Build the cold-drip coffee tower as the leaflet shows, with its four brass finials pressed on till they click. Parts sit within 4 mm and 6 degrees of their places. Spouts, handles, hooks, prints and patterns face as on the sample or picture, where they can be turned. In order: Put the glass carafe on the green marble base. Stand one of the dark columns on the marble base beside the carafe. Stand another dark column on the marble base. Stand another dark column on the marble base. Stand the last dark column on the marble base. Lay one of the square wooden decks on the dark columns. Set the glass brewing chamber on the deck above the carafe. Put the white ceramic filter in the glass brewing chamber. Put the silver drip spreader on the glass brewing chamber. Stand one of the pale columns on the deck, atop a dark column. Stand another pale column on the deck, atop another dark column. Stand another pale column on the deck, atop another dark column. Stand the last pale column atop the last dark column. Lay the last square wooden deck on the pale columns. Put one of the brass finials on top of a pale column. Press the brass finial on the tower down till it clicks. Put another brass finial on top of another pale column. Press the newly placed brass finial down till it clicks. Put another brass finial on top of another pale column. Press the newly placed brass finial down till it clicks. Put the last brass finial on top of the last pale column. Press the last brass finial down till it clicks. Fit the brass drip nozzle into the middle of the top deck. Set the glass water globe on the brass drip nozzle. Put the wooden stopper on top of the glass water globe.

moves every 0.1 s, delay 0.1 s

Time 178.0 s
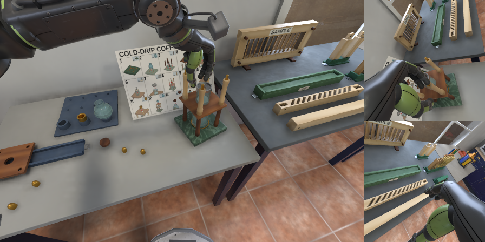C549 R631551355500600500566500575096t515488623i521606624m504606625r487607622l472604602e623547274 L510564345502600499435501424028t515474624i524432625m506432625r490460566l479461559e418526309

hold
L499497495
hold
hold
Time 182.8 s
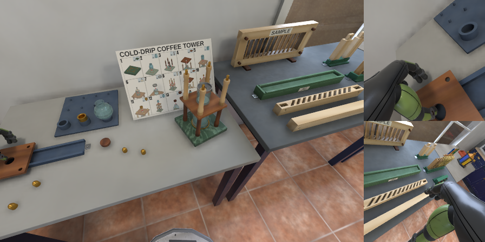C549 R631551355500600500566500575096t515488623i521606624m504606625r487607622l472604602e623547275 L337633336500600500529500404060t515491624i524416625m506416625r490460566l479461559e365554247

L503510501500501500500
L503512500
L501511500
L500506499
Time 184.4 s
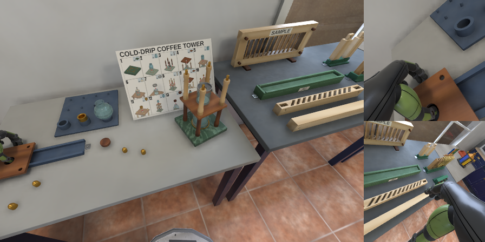C549 R631551355500600500566500575096t515488623i521606624m504606625r487607622l472604602e623547275 L338639336500600500528500404058t515489624i524417625m506417625r490460566l479461559e365555249

Li500506500m500505500
Lt500496500i500504500m500505500
Lt501494500i500502500m500502500
Lt501482497i499507499m500507498r500500497l500500498
Lt502471494i499513498m500512497
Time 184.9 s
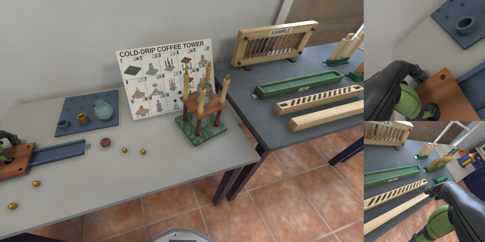C549 R631551355500600500566500575096t515488623i521606624m504606625r487607622l472604602e623547275 L338639336500600500529500404047t515484624i524422625m506422625r490460566l479461559e365555249

Lt502471493i499515498m500513497r500500497l501500497
Li499516497m500515496r500500497
Lt502475494i499514498m499513497r500500497l501499498
Lt502478495i499513498m499511497r500500497l500500498
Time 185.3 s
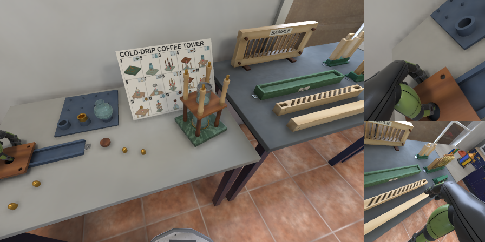C549 R631551355500600500566500575096t515488623i521606624m504606625r487607622l472604602e623547275 L338639336500600500528500404045t515483624i524422625m506422625r490460562l480461555e365555249

L501497499t502481497i499510499m499509498r500500497l500500498
L502489499t502484497i499509499m500508498l500500498
L504480500t501486498i499508499m500507499r500499497l500499498
L515470503t501488498i499507499m500506499
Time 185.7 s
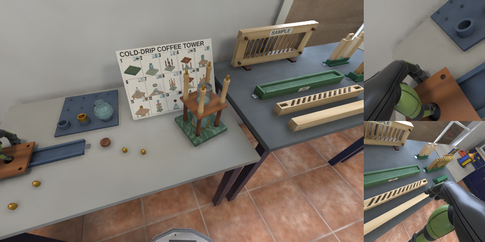C549 R631551355500600500566500575096t515488623i521606624m504606625r487607622l472604602e623547275 L338636336500600500528500404046t515483624i524422625m506422625r491460559l479460553e365555248

L529465507l500499499
L540467510500499500500r499499499l500499499
L547473511t501486498
L550476512499498500500t501485498i499508499m500507499r499499499l500499499
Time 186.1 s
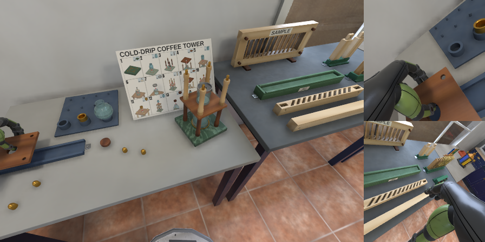C549 R631551355500600500566500575096t515488623i521606624m504606625r487607622l472604602e623547275 L354622340500600500529500404047t515484624i524422625m506422625r490458557l478459551e365552243

L550477512499497499500r500499499
L550478513500497499500
L550478512
L551478512500498500500r500499500
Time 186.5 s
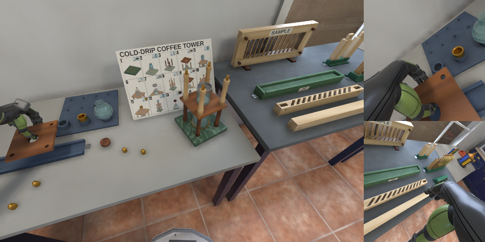C549 R631551355500600500566500575096t515488623i521606624m504606625r487607622l472604602e623547275 L375613346500600500533500406047t515484624i524422625m506422625r490458556l478458551e365552248

L550477512500498500500
L550477512500498500500e505498530
L550478512499498500500e507497534
L550478512499498500500e510497537
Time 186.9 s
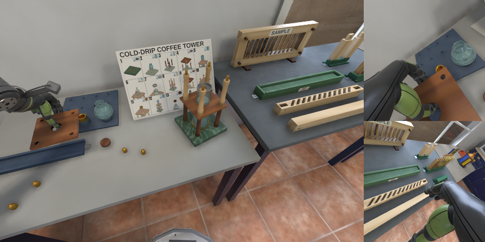C549 R631552355500600500566500575096t515488623i521606624m504606625r487607622l472604602e623547275 L397604351500600500536500407047t515484624i524422625m506422625r490457556l478458551e367552260

L550478512500498500500e512497538
L549477512500498499500e517493539
L549478512500498499500e520493541
L549478512500498500500e524492542
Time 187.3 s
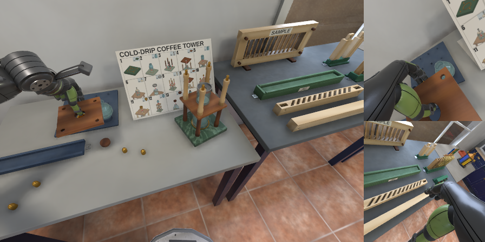C549 R631551355500600500566500575096t515488623i521606624m504606625r487607622l472604602e623547274 L418595357500600500539500408046t515484624i524422625m506422625r490457556l478458551e374550277

L550478512500497500500e528489542
L550477512
L549477512500498500500
L549477512500498500500
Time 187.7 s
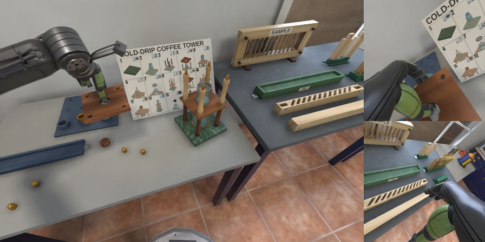C549 R631551355500600500566500575096t515488623i521606624m504606625r487607622l472604602e623547274 L439585362500600500542500409046t515484624i524422625m506422625r490457556l478458551e387545294

L549478512500498500500
L549477512500498500500e543485530
L549477512500497500500e546484527
L549478512e548483523
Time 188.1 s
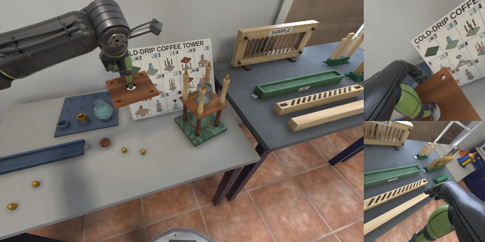C549 R631551355500600500566500575096t515488623i521606624m504606625r487607622l472604602e623547274 L461576368499600500546500411046t515484624i524422625m506422625r490457556l478458551e405539307

L549478512500498499500
L548477512501498499500
L548477512501498499500
L548477511501497500500
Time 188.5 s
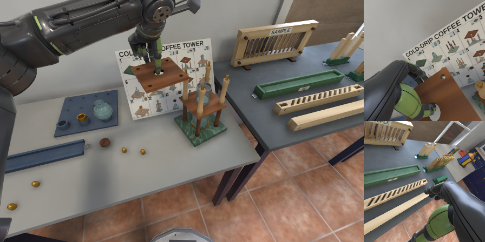C549 R631551355500600500566500575096t515488623i521606624m504606625r487607622l472604602e623547274 L482567373500600500548500413046t515484624i524422625m506422625r490457556l478458551e427533314

L548478511
L550480512500498500500t500486498i500507499m500506498e564486497
L549486512e567484491
L543501511501499499500e559495490
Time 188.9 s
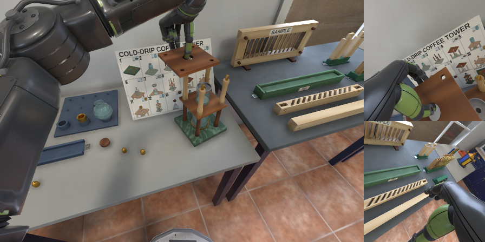C549 R631551355500600500566500575096t515488623i521606624m504606625r487607622l472604602e622547274 L504560378500600499551499414047t515484624i524423625m506422625r490457556l478458551e454527314

L534517509e547508493
L518525505t501484497i499508499m499507498
L505522502
L498513500
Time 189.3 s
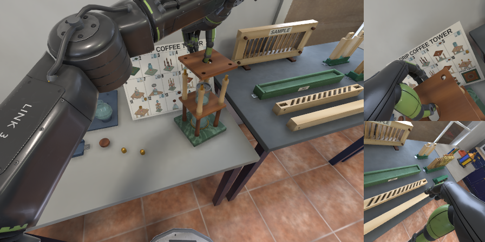C549 R630551355500600500566500575096t515488623i521606624m504606625r487607622l472604602e622547274 L514568381500600500551500414046t514484624i524423625m506422625r490457556l478458551e465531312

hold
hold
hold
hold
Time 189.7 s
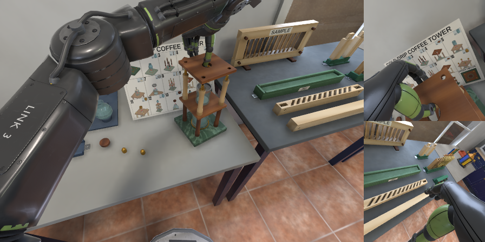C549 R631551355500600500566500575096t515488623i521606624m504606625r487607622l472604602e622547274 L514569381500600500552500414046t514484624i524423625m506422625r490457556l478458551e465532313

hold
L497499498
hold
L498499498500499500500
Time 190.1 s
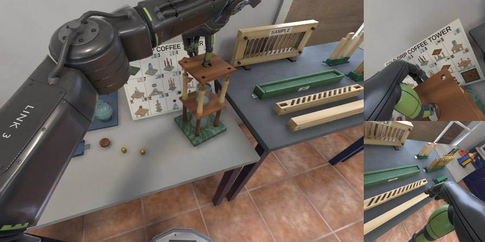C549 R631551355500600500566500575096t515488623i521606624m504606625r487607622l472604602e622547274 L513569381500600500551500414046t514484624i524423625m506422625r490457556l478458551e464531313

hold
hold
L499503499500500499500
L500507499500500498500
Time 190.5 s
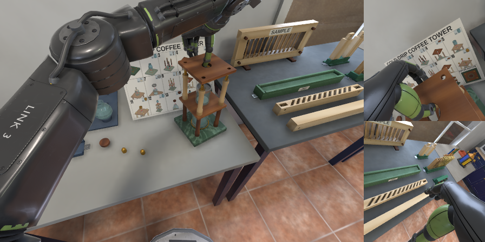C549 R631551355500600500566500575096t515488623i521606624m504606625r487607622l472604602e622547274 L514570381501600500552500415046t514484624i524423625m506422625r490457556l478458551e464532313

L499509499
L498509499
L498510498
L499510498
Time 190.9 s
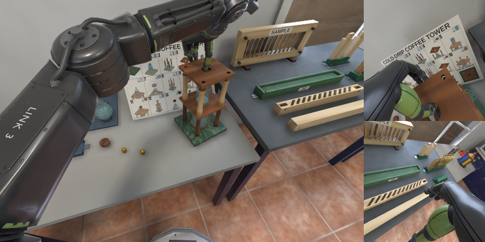C549 R631551355500600500566500575096t515488623i521606624m504606625r487607622l472604602e622547274 L514575381502600500552499415046t514484624i524423625m506422625r490457556l478458551e463534314

L499510499
L499509499t502483497m500507499
L498505499
hold
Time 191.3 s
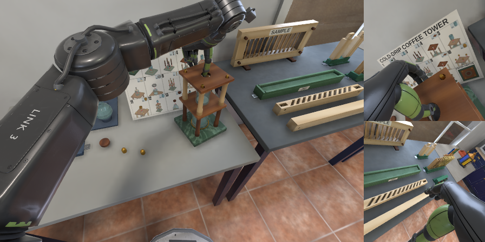C549 R631551355500600500566500575096t515488623i521606624m504606625r487607622l472604602e622547274 L514578381502600500552499415046t515483624i524423625m506422625r490457556l478458551e462536314

L499501498
hold
Lt501488498i499506499m500506499
L499500499t500496500i500502500m500502500
L499499499t500501500i500499500m500499500
Lt500503500i500497500m500497500
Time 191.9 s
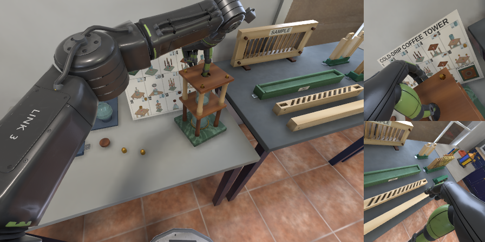C549 R631551355500600500566500575096t515488623i521606624m504606625r487607622l472604602e622547274 L514578381502600500552499415048t514485624i524422625m506422625r490457556l478458551e462536315

L499497498t500504500i500495500m500495500
L499490498t500505500i500495500m500495500r500502503l500502504
L497482497i500498500m500498500r500503504l500501503
L490477492500501500500t501501500r500502506l501502506
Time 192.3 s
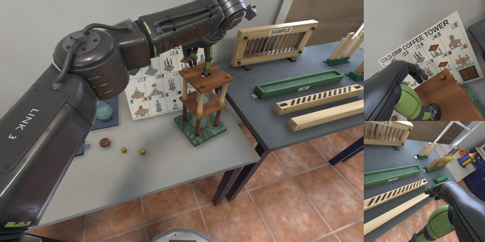C549 R631551355500600500566500575096t515488623i521606624m504606625r487607622l472604602e622547274 L514575381502600500552499415058t514490624i524417625m506416625r490459559l478460553e462535314

L479477487500503500500l500500503
L467489482501506500500l500500503e452490505
L459502477501509500500r500500502l500500502
L456511474500512500500r500500502
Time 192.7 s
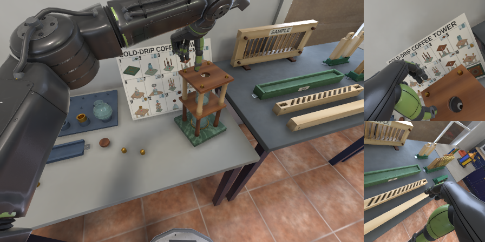C549 R630551355500600500566500575096t515488623i521606624m504606625r487607622l472604602e622547274 L501570374502600501545501411058t515490624i524417625m506417625r490460563l478460558e442531316

L456514473500514500500r500500502
L456516473501515500500r500500502l501500501
L455516474501514500500e440510484
L455515474500514501500l500501501
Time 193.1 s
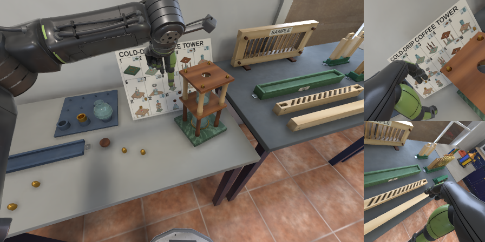C549 R631551355500600500566500575096t515488623i521606624m504606625r487607622l472604602e623547274 L483577363502600503526502403058t515490624i524417625m506417625r490460566l479460559e415535311

L455514473500514501500
L456515474500514500500
L456516474501514500500
L457519475501515500500e452514459
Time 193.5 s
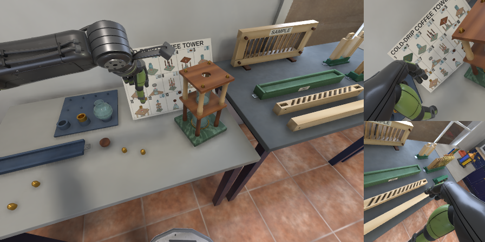C549 R631551355500600500566500575096t515488623i521606624m504606625r487607622l472604602e623547274 L464583353502600504505504400058t515490624i524417625m506417625r490460566l478461560e392542298

L459522476501515501500
L462528478500514500500
L466535480500514500500
L473541484501514500500
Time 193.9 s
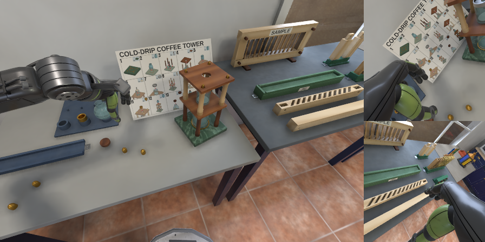C549 R631551355500600500566500575096t515488623i521606624m504606625r487607622l472604602e623547275 L448596344502600504483505402058t515490624i524417625m506417625r490460566l478461560e375549279

L480545488501514500500
L486549492501514500500
L491550495501513500500
L496549498501510500500e500510499
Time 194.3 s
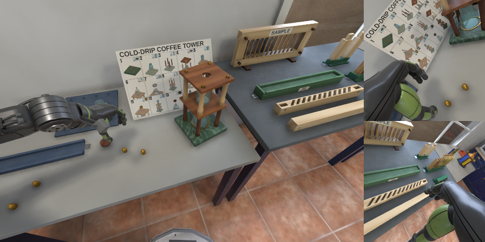C549 R631551355500600500566500575096t515488623i521606624m504606625r487607622l472604602e623547275 L442617340503600505463506407058t515490624i524417625m506417625r490460566l478461560e370556269

L499545499501507500500
L500535499
L499524498501501500500
L500512499
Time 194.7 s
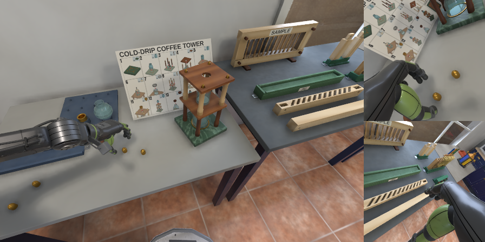C549 R631551355500600500566500575096t515488623i521606624m504606625r487607622l472604602e623547275 L442633340503600506457507410058t515490624i524417625m506417625r490460566l478461560e372560271

L500503500500500500500
L500499500
hold
hold
hold
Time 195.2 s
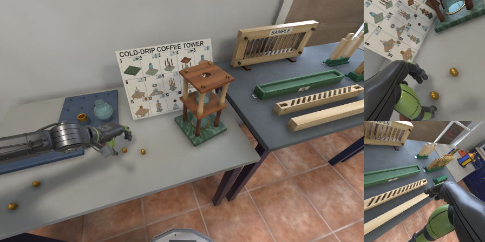C549 R631551355500600500566500575096t515488623i521606624m504606625r487607622l472604602e623547275 L442634340503600506457507410058t515490624i524417625m506417625r490460566l478461560e372561271

hold
L500498500
hold
L500499500
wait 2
L500504499t500489500i500511500m500511500
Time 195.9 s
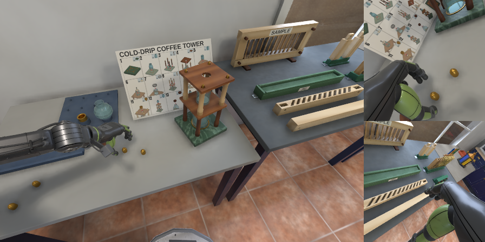C549 R631551355500600500566500575096t515488623i521606624m504606625r487607622l472604602e623547275 L442634340503600506457507410058t515490624i524417625m506417625r490460566l478461560e372561272

L500510498t500488500i500512500m500512500
L499515498t500489500i500512500m500512500
L499516499t500498500i500501500m500501500
L499514499t501488498i499506499m500505499r500500498l501499498
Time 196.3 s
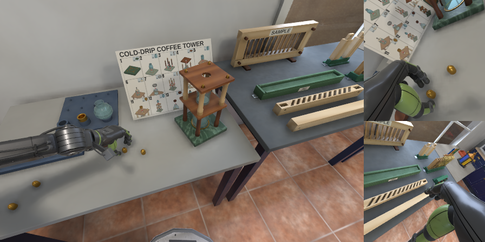C549 R631551355500600500566500575096t515488623i521606624m504606625r487607622l472604602e623547275 L442640340503600506457507410033t515478624i524430625m506429625r490460566l478461560e373563272

L500510499t500497500i500502500m500502500r500500501l501500500
L499505499t500496499i500503499m500503499r500500501
L499504499t501486496i499508498m500508497r500500498l500500499
Lt502478493i499512497m500512496l500500497
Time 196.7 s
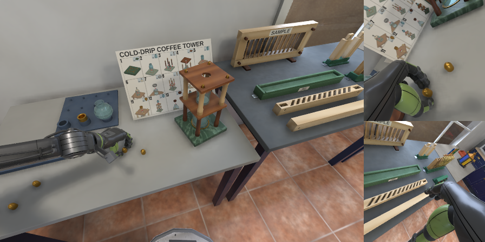C549 R631551355500600500566500575096t515488623i521606624m504606625r487607622l472604602e623547275 L442642340503600506457507410021t515471623i523435624m506434624r490460565l479461559e373564273

Lt502482494i499509498m500509497r500500497l501500497
Lt499511503i501493502m500494503r500500502l500500502
Lt498514504i501491502m500493503r500500502l500500502
Lt498516504i501492502m500493503r500500502
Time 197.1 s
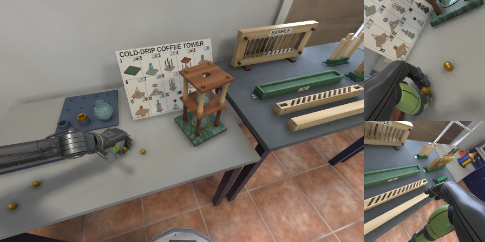C549 R631551355500600500566500575096t515488623i521606624m504606625r487607622l472604602e623547275 L442642340504600506457507410018t516466622i524433625m506433625r490460565l479461559e373564273

Lt498515504i500498501m500498501r500500501l500500501
Lt498515503i500501500m500501500
L497503497t499501501i500510499m500510499
L497501497t500497500i500507499m500507499
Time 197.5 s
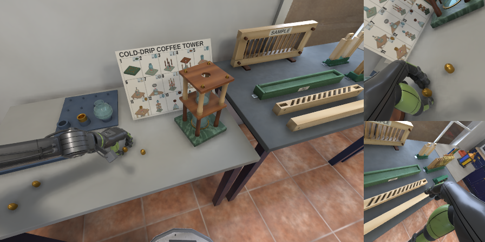C549 R631551355500600500566500575096t515488623i521606624m504606625r487607622l472604602e623547275 L442641341504600506457507410023t515472625i524433626m506434626r490460566l479461560e373564273

L497499498t500496500i500506500m500506500
Lt500496500i500505500m500500499
Lt500496500
Lt500499499i499501499m500502499
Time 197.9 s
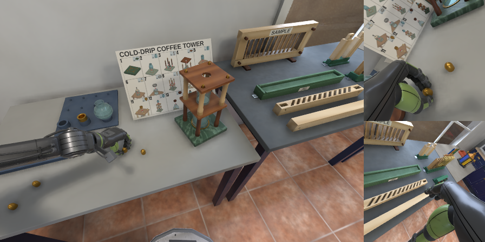C549 R631551355500600500566500575096t515488623i521606624m504606625r487607622l472604602e623547275 L442641340503600506457507410014t515468625i525440626m506438625r490460566l479461560e373564273

Lt501490497i498504498m500506499r500500499l500500499
Lt501484494i498508497m500509497r500500497l501500497
Lt501485495
Lr500500497l501499497
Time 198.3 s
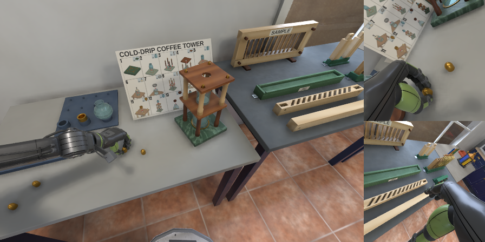C549 R631551355500600500566500575096t515488623i521606624m504606625r487607622l472604602e623547275 L442641340503600506457507410011t516466624i524440625m507440625r490460563l479461557e373564273

Lr500500497l501500497
Lr500500497l500500498
L500496499m499507497r500500497l500500498
L500487499
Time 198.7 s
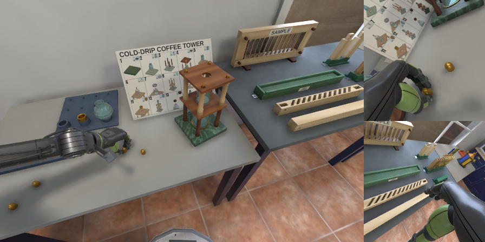C549 R631551355500600500566500575096t515488623i521606624m504606625r487607622l472604602e623547275 L442641340503600506457507410011t515466624i524440625m506440625r491460560l479461554e373564273

L500476499r500499497l500499498
L500462499500501500500
L500451499500502500500
L500444499500503500500m500508497r499499499l500499499e495479492
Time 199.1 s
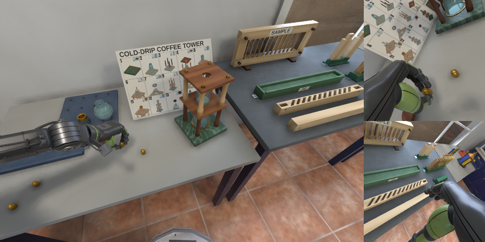C549 R631551355500600500566500575096t515488623i521606624m504606625r487607622l472604602e623547275 L442629340503600506456507410011t515466624i524440625m506440625r491459557l479460552e372560271

L501443500500504500500t501484494i498509497m500509496e496480494
L505443501500505500500t501482494i498510497m500510496r499499499l500499499e498482499
L510445502500505500500t502481492m499510495r500499499e503485505
L518447505500506500500t502481493r500498499e507484515
